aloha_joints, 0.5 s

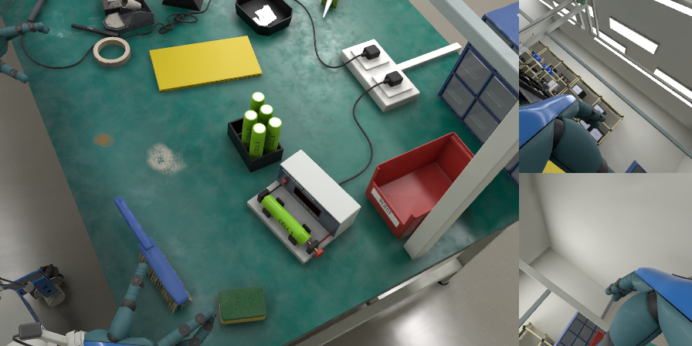R joints -39 16 24 136 -1 -12 126, 397 -444 376, 95 29 11, 29 -96 -3, 96, tips 15 -12 123, 21 106 124, 4 106 125. L joints -20 23 -15 118 27 14 72, 479 163 305, 61 -78 15, -74 -62 -26, 96, tips 15 12 123, 21 -106 124, 4 -106 125. Torso joints 719. Base. Camera 280 -668 1104, 40 35 -85, 76 -65 9
[-0.353, 0.402, -0.266, 2.061, 0.468, 0.251, 1.263, 1.00, 0.015, 0.012, 0.123, 0.021, -0.106, 0.124, 0.004, -0.106, 0.125, -0.675, 0.278, 0.419, 2.382, -0.013, -0.213, 2.200, 1.00, 0.015, -0.012, 0.123, 0.021, 0.106, 0.124, 0.004, 0.106, 0.125, 0.719, 0.000, 0.000, 0.000]

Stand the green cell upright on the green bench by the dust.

[-0.352, 0.391, -0.270, 2.066, 0.462, 0.242, 1.252, 1.00, 0.015, 0.012, 0.123, 0.021, -0.106, 0.124, 0.004, -0.106, 0.125, -0.674, 0.287, 0.426, 2.367, -0.005, -0.205, 2.206, 1.00, 0.015, -0.012, 0.123, 0.021, 0.106, 0.124, 0.004, 0.106, 0.125, 0.719, 0.003, -0.044, 0.141]
